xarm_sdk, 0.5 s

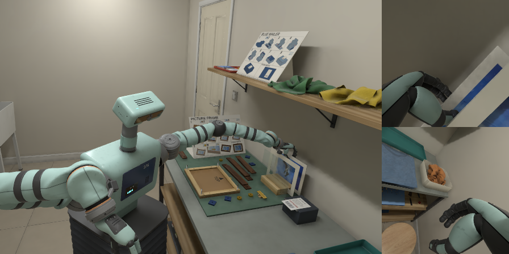R 408 -356 1154, 0 0 -100, 100 3 0, 33, tips 13 17 105, 20 62 105, 6 62 105. L 554 775 1028, 26 33 -91, -57 -70 -42, 24, tips 13 -21 104, 20 -58 105, 5 -58 106. Base. Camera 756 -665 1635, -50 80 -33, 84 54 5
right.set_servo_cartesian([407.6, -356.4, 1153.8, -180.0, 0.0, 91.8])
right.set_gripper_position(346)
right.move_thumb(12.8, 16.5, 104.6)
right.move_index(20.1, 62.1, 105.0)
right.move_middle(5.6, 61.8, 105.1)
left.set_servo_cartesian([553.9, 774.9, 1027.6, -155.0, 0.4, -39.0])
left.set_gripper_position(251)
left.move_thumb(12.7, -21.3, 104.1)
left.move_index(19.8, -57.6, 105.0)
left.move_middle(5.2, -57.7, 105.5)
base.move(0.0, 0.0, 0.0)

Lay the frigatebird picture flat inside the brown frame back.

right.set_servo_cartesian([407.6, -356.4, 1153.7, -179.9, 0.0, 91.8])
right.set_gripper_position(344)
right.move_thumb(12.8, 16.9, 103.8)
right.move_middle(5.5, 61.3, 105.1)
left.set_servo_cartesian([553.9, 774.9, 1028.0, -155.0, 0.4, -39.0])
left.set_gripper_position(117)
left.move_thumb(12.8, -26.7, 104.2)
left.move_index(19.8, -50.6, 105.1)
left.move_middle(5.2, -49.2, 104.9)
base.move(-0.1, 0.1, 0.0)
